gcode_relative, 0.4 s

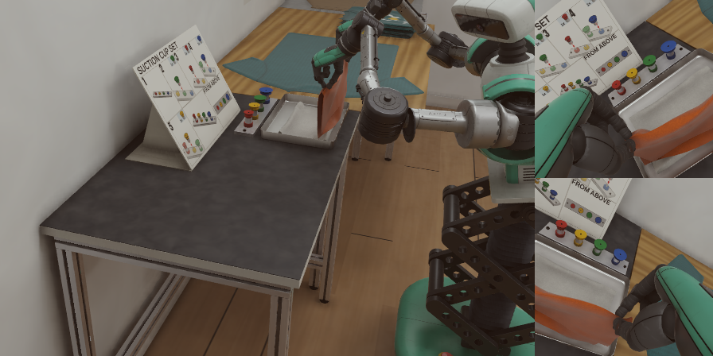R 523 -254 198, 0 14 -99, 99 -11 -2, 0, tips 14 40 123, 17 54 124, 6 45 63, -10 43 56, -22 42 51. L 543 -54 180, -2 -14 -99, -99 12 0, 0, tips 16 -39 122, 17 -54 123, 6 -45 63, -11 -43 56, -22 -42 51. Base. Camera 315 1503 772, 21 -84 -50, -96 -26 4

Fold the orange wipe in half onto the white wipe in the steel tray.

T1 G91 G1 X6.7 Y-0.6 Z-2.5 A-0.4 B-0.3 C2.9 S0.4
T2 G91 G1 X-1.0 Y0.1 Z0.6 A0.0 B0.0 C1.0 S0.0
